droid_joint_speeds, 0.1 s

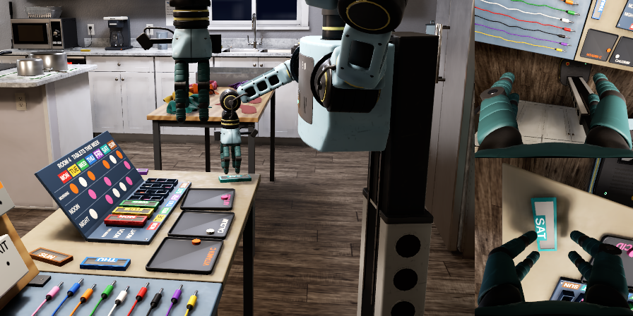R joints 90 110 -118 110 -100 64 86, 276 -518 52, 0 1 -100, -11 99 1, 48, tips 19 -32 131, 19 32 131, -19 32 131, -19 -32 131. L joints 3 125 20 115 -49 93 -58, 357 311 400, 0 0 -100, 0 -100 0, 112, tips 19 66 131, 19 -66 131, -19 -66 131, -19 66 131. Torso joints 733. Base. Camera 318 1277 572, -3 -96 -26, -100 4 -1

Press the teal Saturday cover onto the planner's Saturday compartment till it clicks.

[-0.01, 0.05, -0.01, -0.04, 0.04, -0.04, -0.13, 0.57, 0.000, 0.000, 0.000, 0.000, 0.000, 0.000, 0.000, 0.000, 0.000, 0.000, 0.000, 0.000, 0.01, 0.00, 0.00, 0.00, 0.00, 0.01, 0.00, 0.00, 0.000, 0.000, 0.000, 0.000, 0.000, 0.000, 0.000, 0.000, 0.000, 0.000, 0.000, 0.000, -0.002, 0.000, 0.000, 0.00]
